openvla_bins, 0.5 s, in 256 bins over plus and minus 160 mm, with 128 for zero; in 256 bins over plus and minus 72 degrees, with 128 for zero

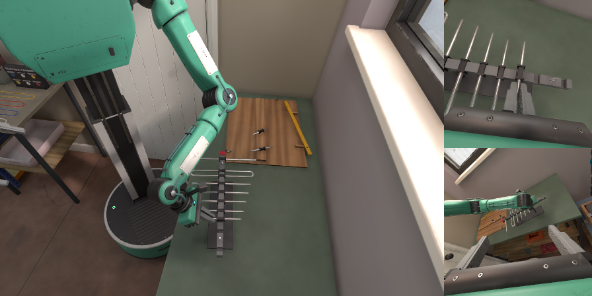R -478 17 560, 87 21 45, -8 95 -29, 110. L -38 233 824, 61 53 59, -2 75 -66, 6. Base. Camera 908, 1 -65 -76

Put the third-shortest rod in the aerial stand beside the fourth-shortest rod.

128 128 128 128 128 128 255 129 136 138 128 127 128 0 128 128 128
